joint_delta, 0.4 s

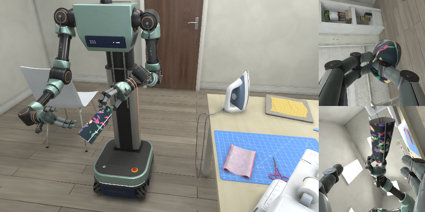R joints 17 6 60 109 -83 104, 546 -64 943, 22 95 21, -42 28 -86, 102, tips 0 -60 146, 12 59 147, -12 59 147. L joints -7 3 124 41 -58 -34, 536 119 1000, 76 -54 -36, -31 19 -93, 0, tips 0 7 143, 12 -6 142, -12 -5 142. Torso joints 740. Camera 1298 466 1448, -87 -12 -48, -14 99 0

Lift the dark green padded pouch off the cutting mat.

R447499539523544575501t500500500i500500500m500500500 L547417445562428355500t500489494i500511494m500510495
